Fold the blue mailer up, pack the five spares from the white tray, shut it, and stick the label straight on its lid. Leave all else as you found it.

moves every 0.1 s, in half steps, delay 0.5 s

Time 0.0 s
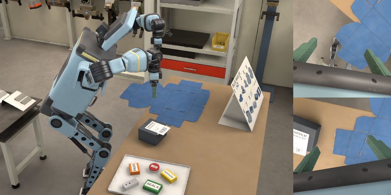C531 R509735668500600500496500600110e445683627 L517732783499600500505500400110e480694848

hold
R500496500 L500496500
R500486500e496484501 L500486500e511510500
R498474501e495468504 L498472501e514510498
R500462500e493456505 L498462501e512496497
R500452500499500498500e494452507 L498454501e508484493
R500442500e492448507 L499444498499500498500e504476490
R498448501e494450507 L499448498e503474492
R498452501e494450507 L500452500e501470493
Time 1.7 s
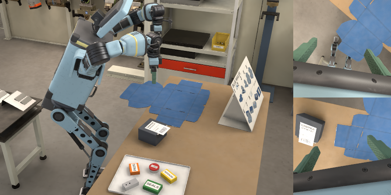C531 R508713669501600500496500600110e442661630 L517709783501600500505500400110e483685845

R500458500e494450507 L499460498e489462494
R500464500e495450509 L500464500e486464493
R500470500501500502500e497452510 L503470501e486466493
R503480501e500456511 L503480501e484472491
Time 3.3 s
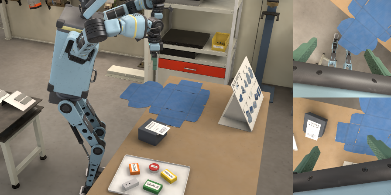C531 R508694668500600500496500600110e441634634 L517690782500600500505500400110e477666841

B554518431
B554518430
B551517434
B544516442
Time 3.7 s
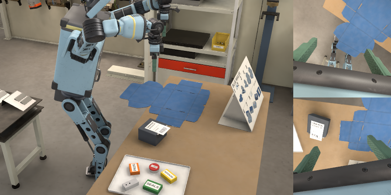C531 R510693662500600500507499600110e440634635 L530690775500600500495500400110e492665838

B534512455
B523508470
B510504487
hold
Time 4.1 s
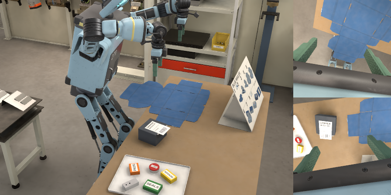C531 R513694649500600500527499596110e438634636 L555690755500600500474500403110e531666824

hold
L498498501500500500500
hold
L504502499
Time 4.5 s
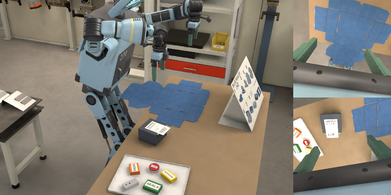C531 R514694640500600501538500592110e437634638 L569690741499600500463500407110e555666810

R500500500
hold
hold
hold
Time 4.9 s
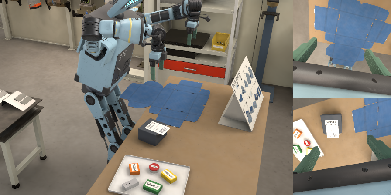C531 R512693641500600500538500592110e436634638 L567690741500600500463500407110e556665810

R502498445474498483460 L504528500472490516460e507516555
R501494396446496463460 L504554500444478533460e513554607
R503484391439488456460 L499556509435468543460e510586621
R510474401440480453460 L496544512435464548460e498600619
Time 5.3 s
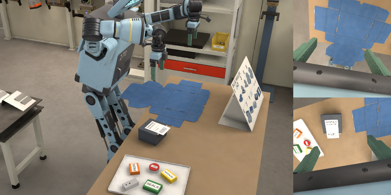C531 R512693641500600500538500592110e437634638 L568690741499600500463500407110e556665810

R518470422445472453460 L493532516440460550460
R525470445448464456460 L492524518444456555460
R531474475453456459460 L492520523453456560460
R532482500456450461463 L494518528460458566468
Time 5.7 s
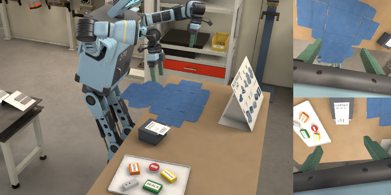C531 R513693627517596476537516591088e430634637 L568697741485596474475471408082e557670821

R535494523461446466500 L496520527466460572500
R537506539463444472500 L497524525474464575500e453550564
R540520551464444476500e484614476 L496532523478470580500e457544550
R538532558468446479500e490584487 L496540521482476585500
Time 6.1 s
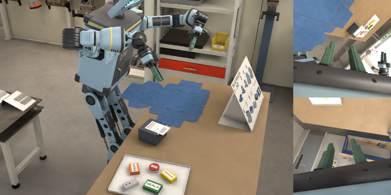C531 R517687612554569451526541587030e413644632 L566704744468566432520435427024e555691845

R538544562468450480500 L494548517485484590500
R538552567468450480500 L495550515484488595500
R537554571466452479500 L500544511484488595500
R535544572464456476500 L508530510485488592500e471536509
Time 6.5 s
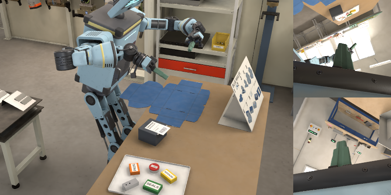C531 R525687619585539464504562578000e404667625 L565709750465530411572448454000e545704861

R534536579460458471500 L517520506488486589500e476524510
R532528584455458469500 L525512503491484585500e478520511
R531530593450456466500 L528510495498482587500
R526526597447456465500 L533506491504480585500
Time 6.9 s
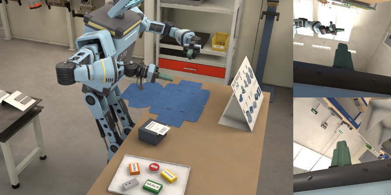C531 R534696633598520492488580558000e404683622 L564719754468497405595504468000e538715867

R521534599442454467500 L532510487510480584500
R515546602435450468500 L527520487517478586500
R508560594430448472500 L520532496527474584500
R498578585426446478500 L512550508534470583500
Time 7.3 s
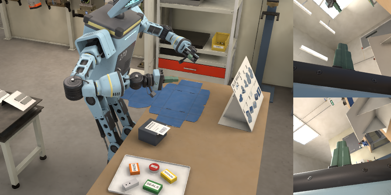C531 R541703651598500521494596526000e411704622 L569723754490476404575562476000e532722869

R483590576425444485500 L503566525539466581500
R468602571423440490500 L495582536542462578500
R450610559423438496500 L484590545545460575500
R437612542423438501500 L471594551546462572500
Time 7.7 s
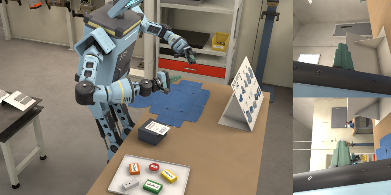C531 R546711673583495556518597482000e423710622 L575726752518489402525597494000e530721872

R429608522422438504500e548464502 L461588552548466565500
R424602503422440505500e547462505 L453580554550468560500
R423590481423444507500 L447570551553472552500e523512471
R426576465425446506500 L445558550554478547500
